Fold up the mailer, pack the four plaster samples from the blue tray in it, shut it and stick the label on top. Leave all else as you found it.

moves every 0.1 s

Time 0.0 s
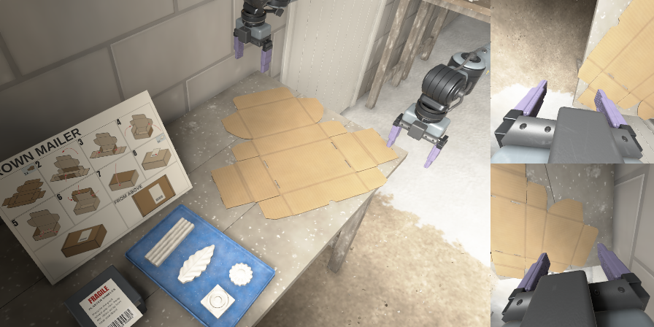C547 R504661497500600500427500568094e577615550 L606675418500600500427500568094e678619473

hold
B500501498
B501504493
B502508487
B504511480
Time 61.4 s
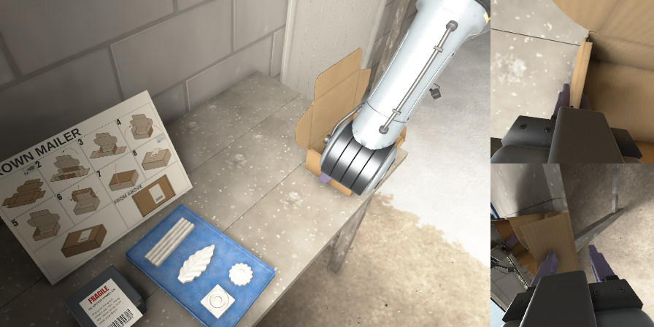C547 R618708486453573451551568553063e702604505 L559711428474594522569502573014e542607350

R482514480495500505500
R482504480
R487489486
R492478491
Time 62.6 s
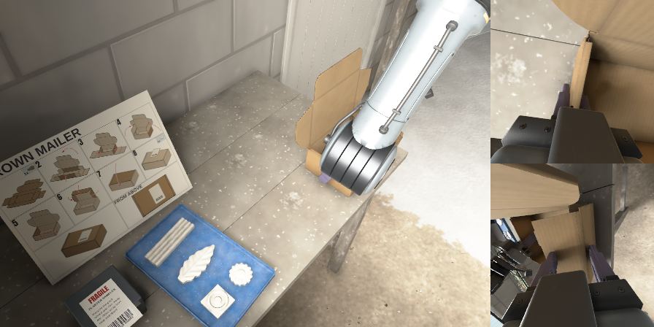C547 R601693468461583459557556560063e700608499 L559711428474594522569502573014e542607350

R491499491509500491500
hold
R501500501
hold
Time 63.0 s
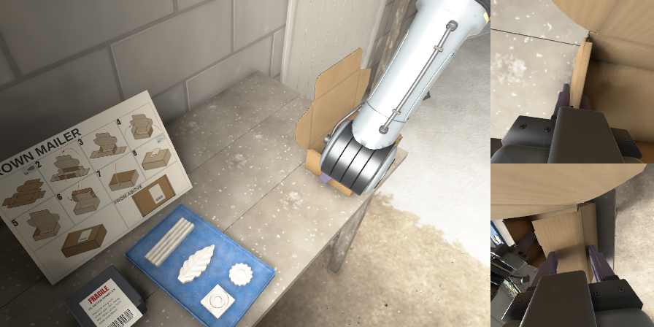C547 R599693467466587464560550562063e696610497 L559711428474594522569502573014e542607350

hold
hold
R499500501
hold
R499500501
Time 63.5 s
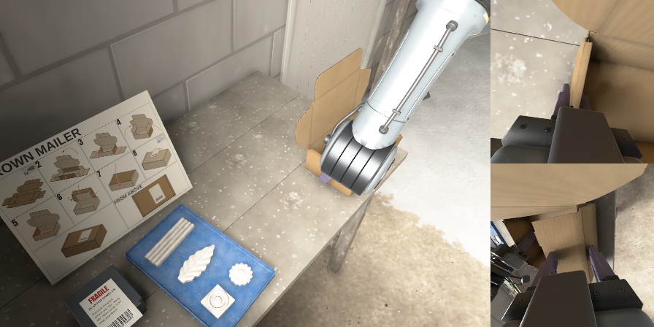C547 R599693467466587464560550562063e696610497 L559711428474594522569502573014e542607350

R499500501
hold
hold
L499506500500500502510
L499507500500500502504
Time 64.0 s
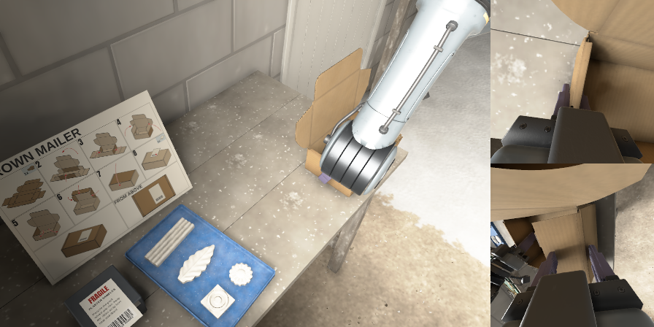C547 R599693467466587464560550562063e696610497 L559711428474594523569501573014e542607350

L499508500
hold
L500507501500500502500
hold
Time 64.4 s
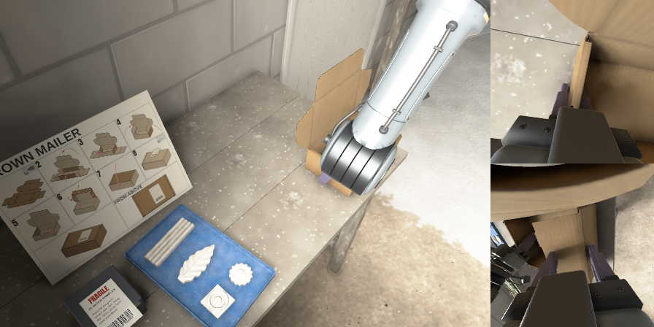C547 R599693467466587464560550562063e696610497 L559712428474594522569502572018e542607350

L499507500
hold
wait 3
R501505499509501495497
R502510498517503490500
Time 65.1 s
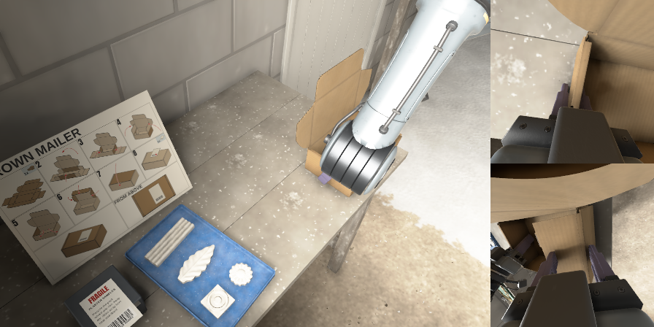C547 R599693467468589469562545564063e695611497 L559712428474594522569502572018e542607350

R502513497520503490493
R501515500521503493487
R500518502520503497500
R499520502519502501495
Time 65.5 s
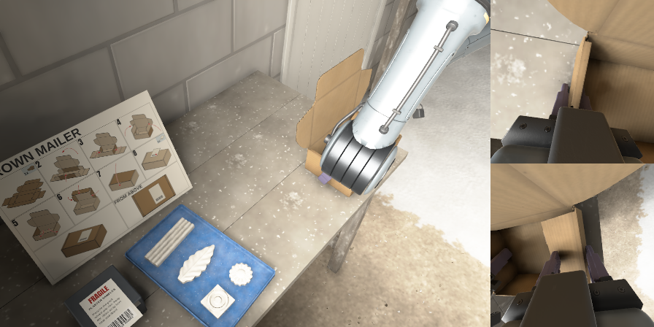C547 R599700468477597502569515571048e691613496 L559712428474594522569502572018e542607350

R500523503519502502500
R500525503517502503500e461507513
R501519504513502502500
R501514503508501500490
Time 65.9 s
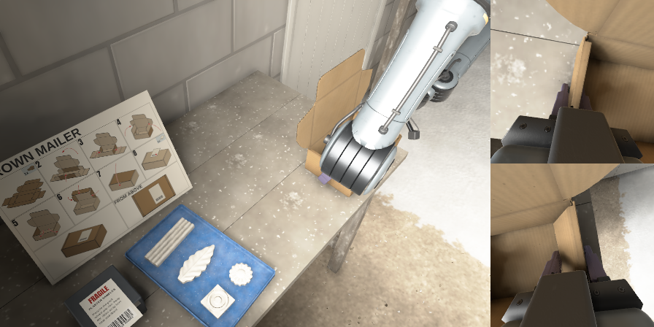C547 R599708469475594524571501571042e677615502 L559712428474594522569502572018e542607350

R503509503506501498485
R502505502505501496500
R503504501505501495500
R504504502504501496490
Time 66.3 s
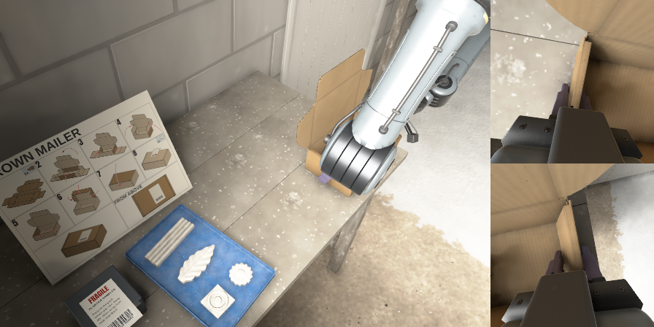C547 R600710470478593529571495571038e674616501 L559712428474594522569502572018e542607350

R505503503503501497490
R505503504503501497490
R506503505503501496490
R507503506504502496490
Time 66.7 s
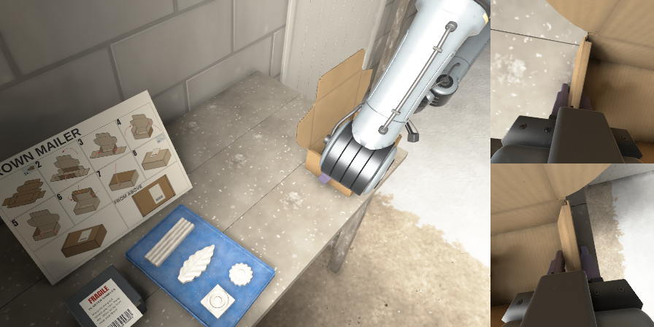C547 R601709471477593528571496571033e675615502 L559712428474594522569502572018e542608351

R507503506503501497490
R506503506501500499500
R505503506500500499490
R500500500500500499490 L500500501500500500500
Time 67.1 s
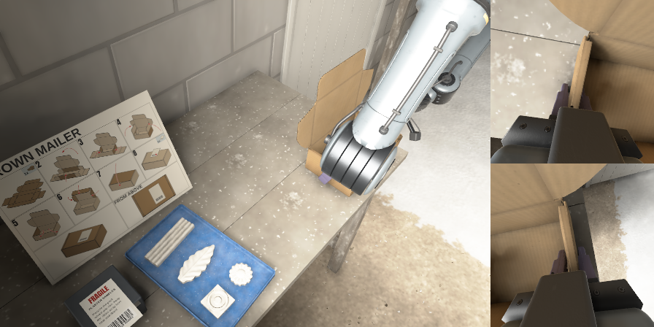C547 R602709471475593526571499571024e677614502 L559712428474594521569502572018e542608351

R500500500502501498490
R500500500502500498490
R500501500502500498490
R500502500502500498490
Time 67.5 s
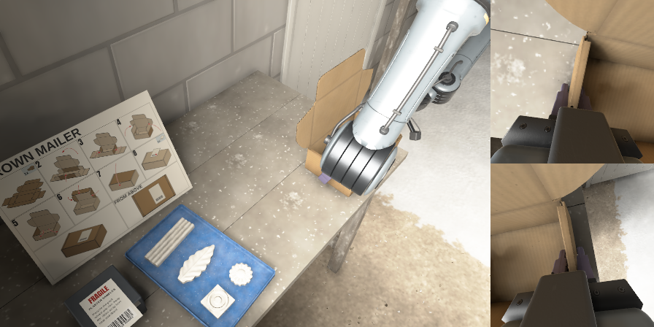C547 R601709471475593526570499571020e677615502 L559711428475594522569502572019e542607350

R500502500503501498508 L500501501501500501490
R500503500504501497500 L500502500502500502500
R499504500505500496500 L500503500502500502500
R499505500506501494500 L501504499501501502500
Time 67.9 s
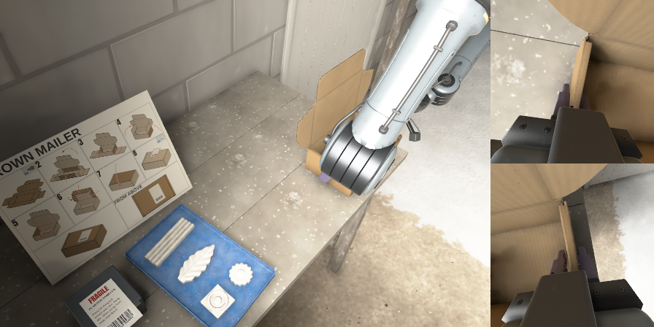C547 R601710471477593528570496571029e676615502 L559711428474594524569501572014e542607350

R500505500506502494490
R501503502504501496490 L501504500501500502500
R502503502503500497490
R502503502502500498490 L502504500501500502492
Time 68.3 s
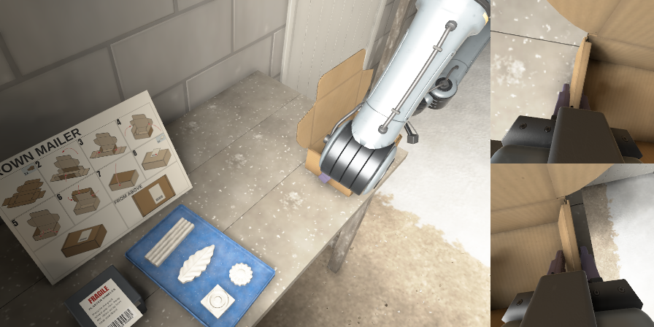C547 R601710471481593532571491570032e672616501 L559711428474594524570501572014e542607350

R503503503502501498490
R502502502501500499490
R502502502500500501490
R502502502498500502490
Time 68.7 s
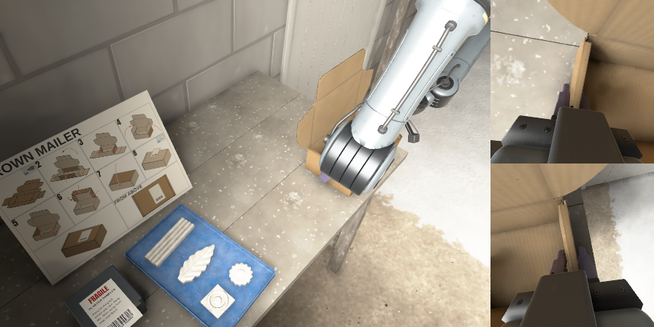C547 R602710472478593529571495571024e674615501 L559711428474593524570501572013e542607350

R502502502498500502490
R502502502498499501490
R502501501499499501490
R502501501500500500492
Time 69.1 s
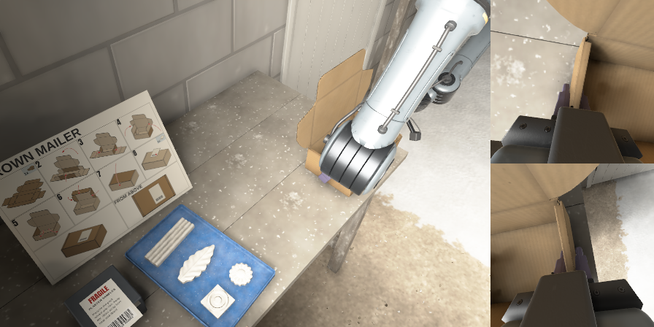C547 R602710472474593525570500572015e678614502 L559711428474593524570501572013e542607350

R502501501501500499492
R501502501502501498493
R501502501504501496493
R501502500504501495500
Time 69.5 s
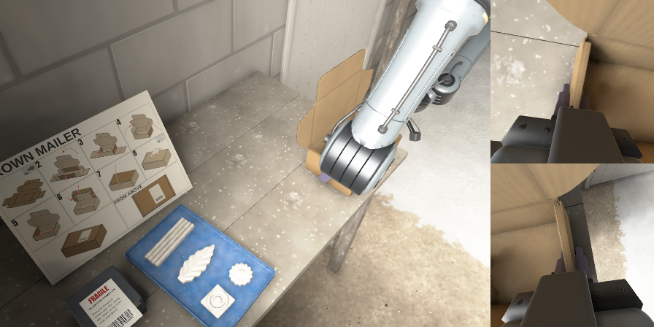C547 R602710472476593527570498571015e678615502 L559711428473593524570501572013e542607350

R501503500505501495500 L502504500500500501500
hold
hold
R500503499503501497500
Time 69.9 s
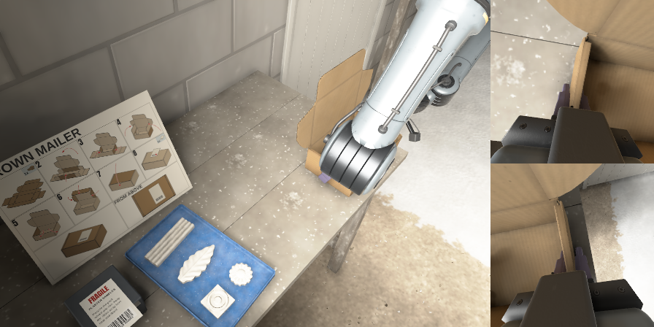C547 R602710472477593529570495571015e676615502 L559711428474593524570501572013e542607350

hold
hold
hold
hold
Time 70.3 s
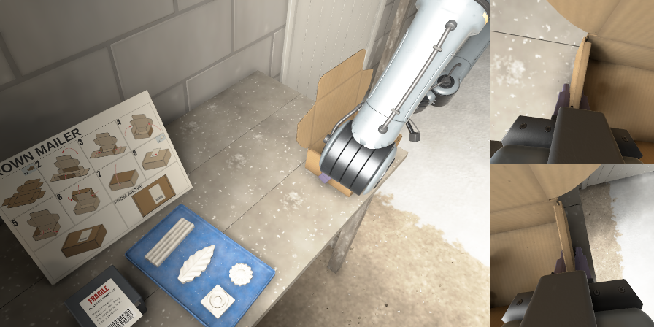C547 R602710472478593529570495571015e676615502 L559711428474593524570501572013e542607350

R500505499502501497505
R501507500503501497500
R501509500
R501510500
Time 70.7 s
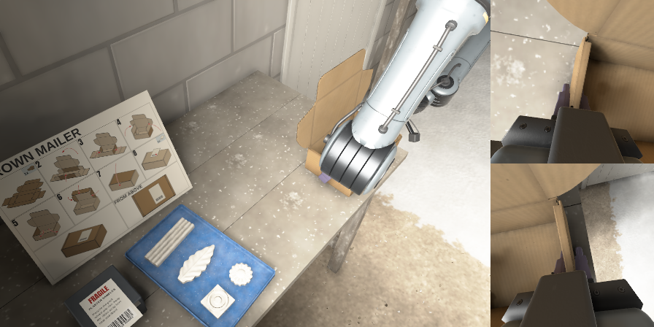C547 R602711473478593529571494571016e676615501 L559711428474593524570501572013e542607350

R501511500
R501510500503501498505
R500509500
R500509500502500499510
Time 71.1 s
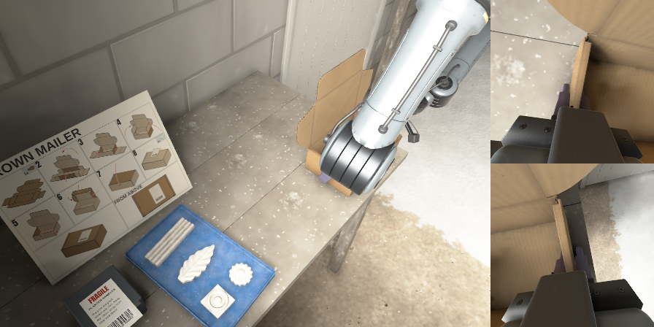C547 R602711473479593529571494570016e675615501 L559711428474593524570501572013e542607350

L501504500
R498509498500500501500
hold
R499509499
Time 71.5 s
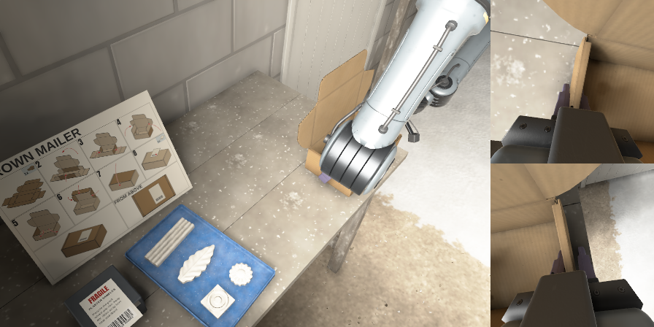C547 R603712473479594529571494570024e676615500 L559711428474593524570501572013e542607350

R499509499501500501495
hold
hold
hold
hold
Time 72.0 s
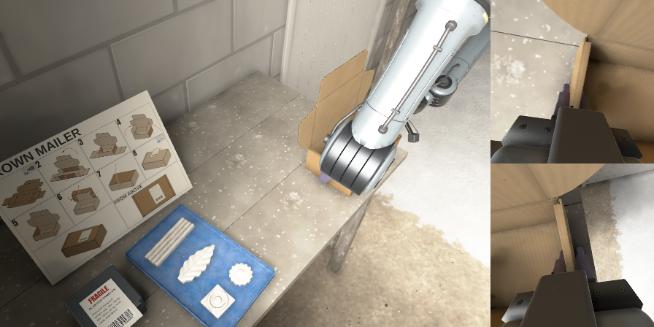C547 R602712472479594528571495571019e676615500 L559711428474593524570501572013e542607350

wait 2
R501504501502500500507 L501501500500500502513
R501499500 L501499500
L501498500
R500497500 L501497500
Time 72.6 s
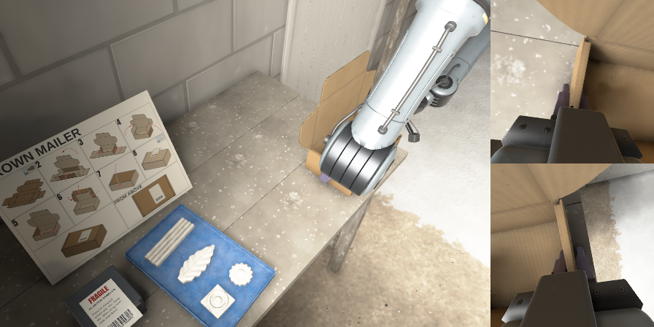C547 R602711472479594529570494571019e676616501 L559711428473593524570501572014e542607350

R499486500501500501500 L500486500
R499474500 L500473500
R499467500e494492520 L500462500
R499465500e489491523 L498456498500500500500
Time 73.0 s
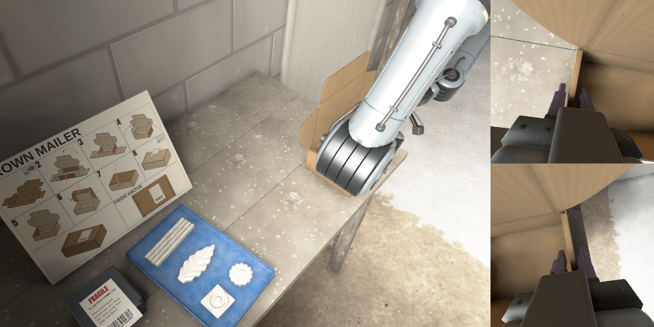C547 R602701472478593529570494571026e675613506 L560700428472593524570502572026e539604347

R499464501 L491454491
R501465501500498500500 L481458480500500500540e476469478
R506468505500488501500 L470474468e476460470
R511471512499476503500 L461491460500499500500e480455468
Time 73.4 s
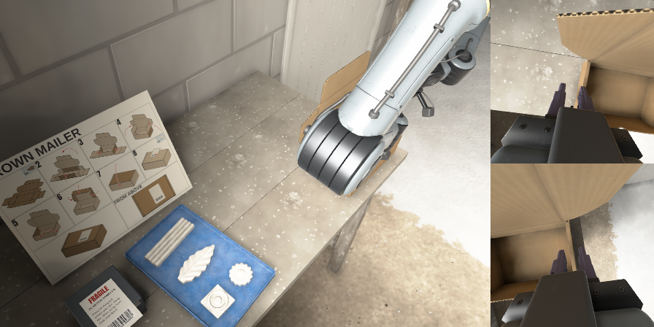C547 R603686473475593527565495576026e670607518 L552683420473593524570502572026e529591338

R517475518499465505500 L459500458500492499500e484456472
R521478521499458507500e559445538 L457502459501485498500e486460480
R522480522498456507500e549435538 L451503467501477498500
R522481522497456507500e539433532 L445503474501470497500
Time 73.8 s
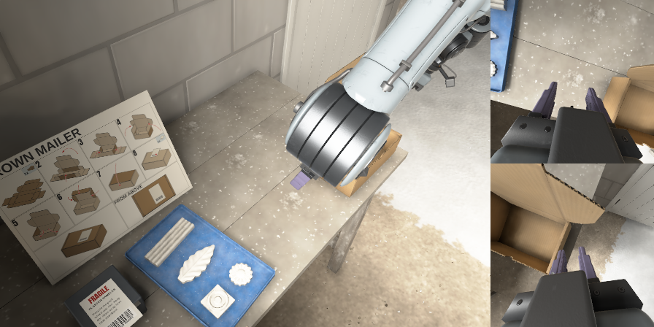C547 R611676482457590506513499599026e692586534 L533683403470593519553500585065e523574328

R523482521497455506500 L443503481501468496500
R524482520497456506500 L442504483500468496500
R521483518497461505500 L441503484500467496500
R518486516498467504500 L442503484501467496500
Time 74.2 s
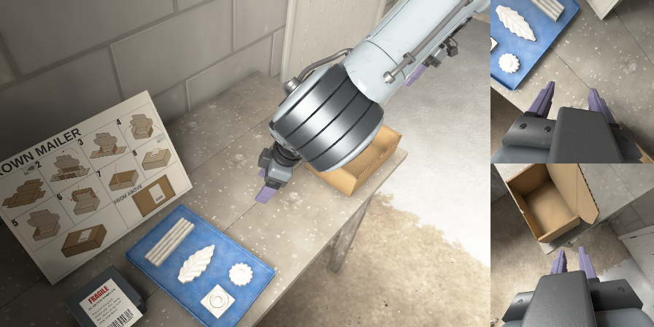C547 R620668490455586475452501588026e704563541 L507685395469595505507497600066e519569329

R513490512498475503500 L441503484501467497500
R510493509499482502500 L442503485500467497500
R505496505499490501500 L442503485500467496500
R502499502 L442504484501468496500e493516522
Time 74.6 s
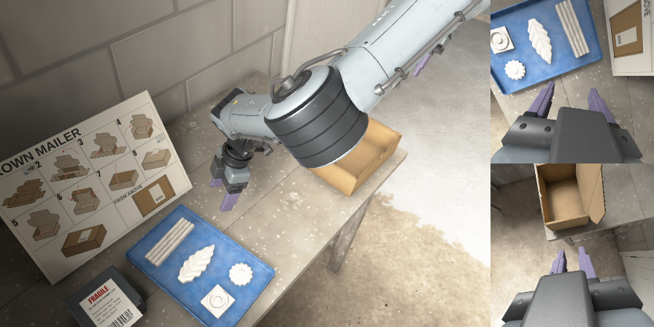C547 R624664494461584461429500571026e706557542 L481686388475597492458496591066e517574334

L443509481501468497500e496523525
L447514479500469497500e503533529
L462521477500475497500e508535529
L474524476500482498500e508528527
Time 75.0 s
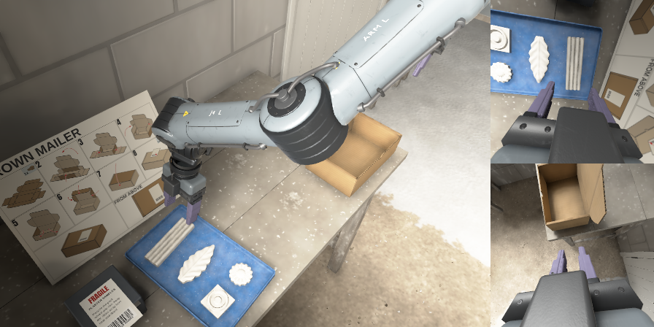C547 R624664494461583461429500571026e705557542 L461690381485598485425498566066e518586346

L483522479499490499500e504515520
L487515486
L492507493
L497502497
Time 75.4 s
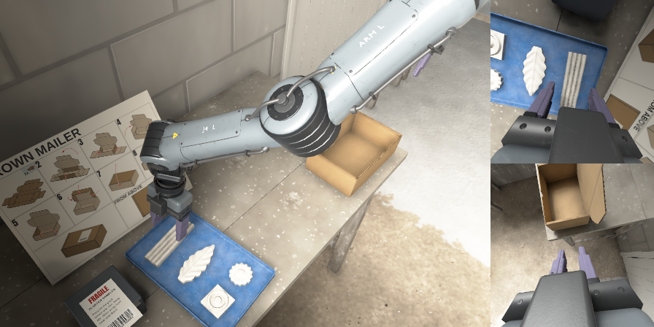C547 R624664494461584461429500571026e705557542 L454698373489598483417500556066e518590354

hold
hold
hold
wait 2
R499500499
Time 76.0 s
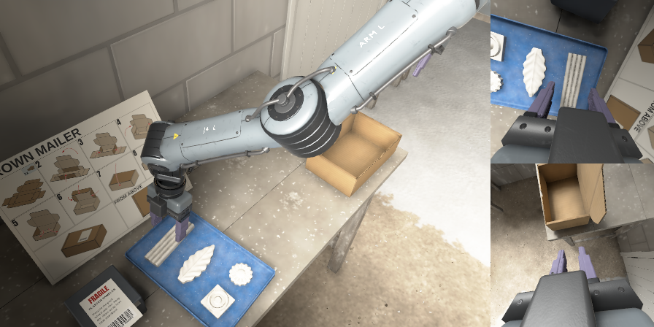C547 R624664494461584461429500571026e705557542 L454699373488598483417500556066e518590353

hold
hold
hold
L499510500
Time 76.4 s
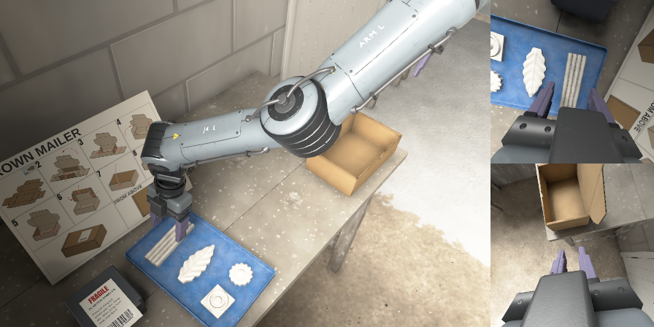C547 R624664494461584461429500571026e705557542 L453699373488598483417499556066e518590353

L498519500
L499522501
L499521500
L499518500
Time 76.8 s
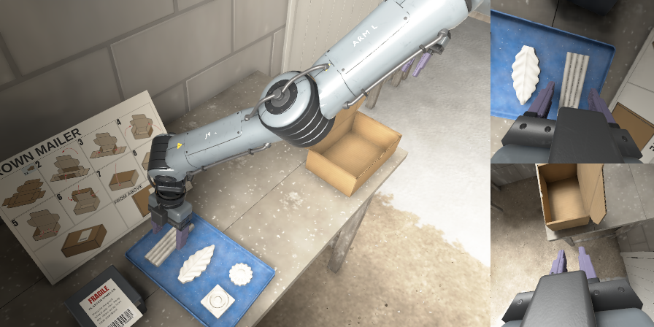C547 R624664494461584461429500571026e705557542 L453707373488598483417500556066e517594362

L500514500
L500509500
L500504500
hold
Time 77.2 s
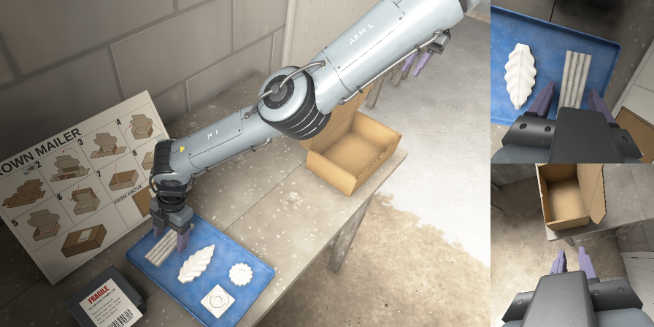C547 R624664494461584461429500571026e705557542 L453712373488598483417500556066e517595367

hold
L500500499500500500472
hold
L500500500
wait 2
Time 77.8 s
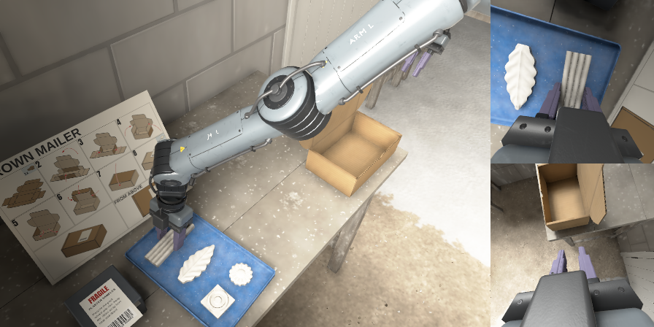C547 R624664494461584461429500571026e705557542 L453712373488598483417499556044e517595367

hold
hold
L500495500500500500493
L500487500500500500504
L501476501
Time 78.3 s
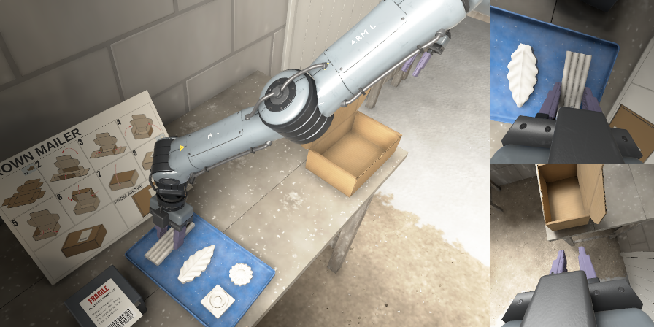C547 R624664494461584461429500571026e705557542 L453709373488598483417499556044e518594363

L504470503
L503479502
L501493501
hold
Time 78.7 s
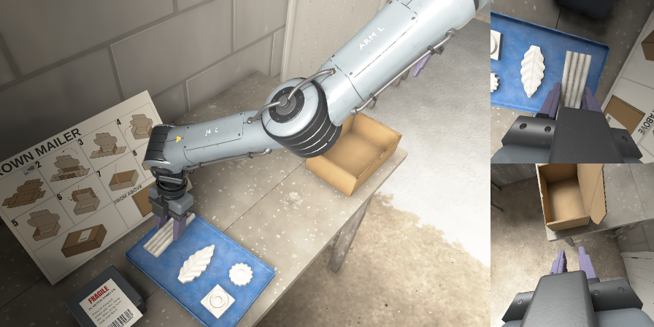C547 R624664494461583461429500571026e705557542 L454701374488598483417499556044e518592355

hold
hold
hold
hold
L509483509500509500500
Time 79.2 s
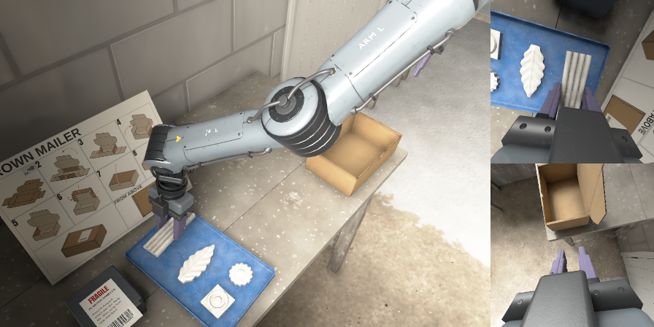C547 R624664494461584461429500571026e705557542 L455700374488598483418500557044e518592355

L519467519500517500500
L531463521500522500500e504478462
L542468522500524500500e503476465
L552481519500525499500
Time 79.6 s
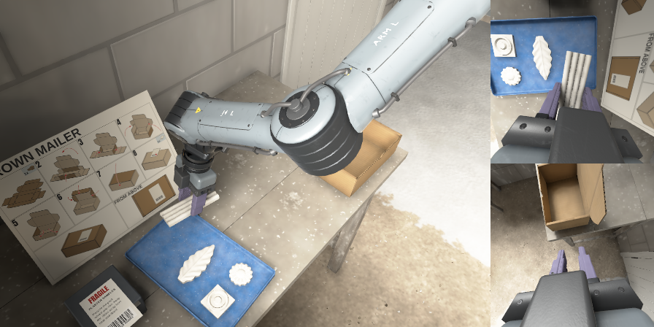C547 R624664494461583461429500571026e705557542 L467686383482598487438499579044e521583339

L559493515500526499500
L562498513500526500500
L562499512500525500500
L562499512500525499500
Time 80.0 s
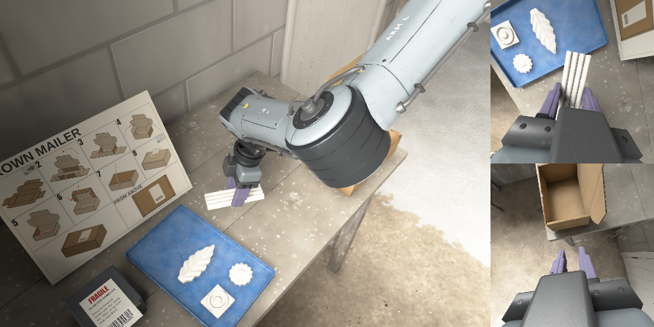C547 R624664494461583461429500571026e705557542 L496684389479598495477500597044e524576329

L561499512500525499500
L561499511500525500500
L561499512500525500500
L561499512500525500500
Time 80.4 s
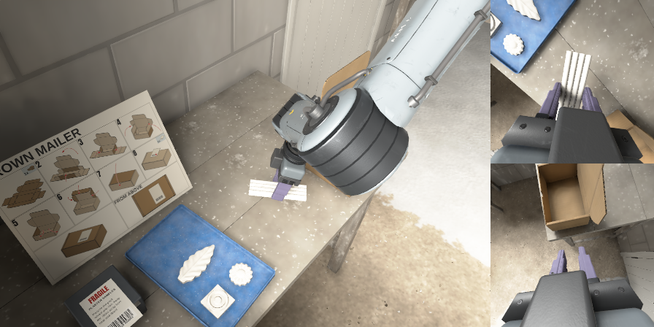C547 R624664494461584461429500571026e705557542 L523684395479598503515500599044e527574325

L560499514500525500500
L557499522500525500500e509515503
L552500532500525500500e509524510
L546500540501525500500
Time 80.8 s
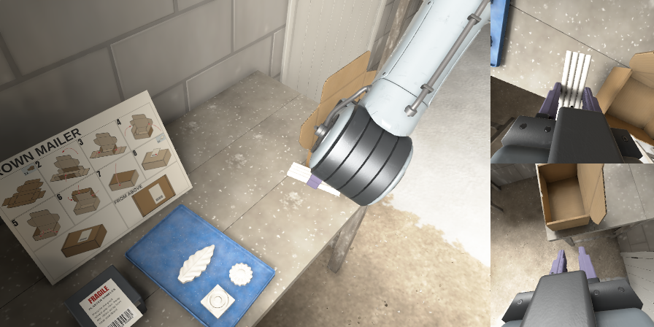C547 R624664494461584461429500571026e705557542 L547684406481598511551500586044e531581326

L543500545501524499500
L541500546500517500500
L541500547500510500500
L542500547
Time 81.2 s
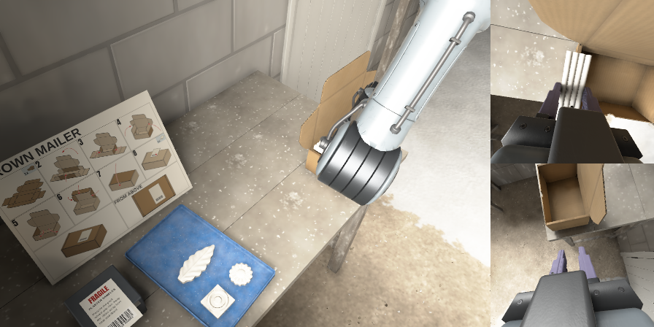C547 R624664494461584461429500571026e705557542 L563684424485598515568500573044e537597338

L541501546
L541500546
L541500547
L540502547
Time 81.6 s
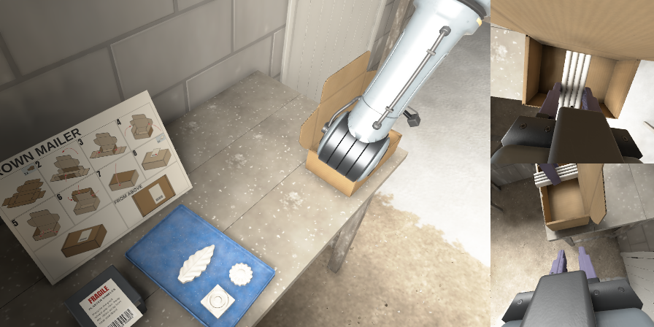C547 R624664494461584461429500571026e705557542 L581684444485598515569500572044e543611361

L538506546
L529522537
L518540526e520509533
L508548512
